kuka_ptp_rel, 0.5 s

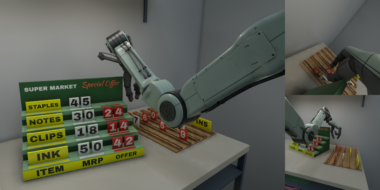R joints -20 42 83 -39 -110 58, 727 109 144, -1 -1 -100, 54 -84 0, 10, tips 20 36 148, 21 77 150, 8 52 90, -14 49 80. Torso joints 633. Base. Camera -169 424 416, 90 -35 -27, -36 -93 3

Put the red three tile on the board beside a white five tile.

PTP_REL {A1 1.82, A2 11.72, A3 -27.05, A4 4.28, A5 0.06, A6 14.06}
GRIP(10.1)
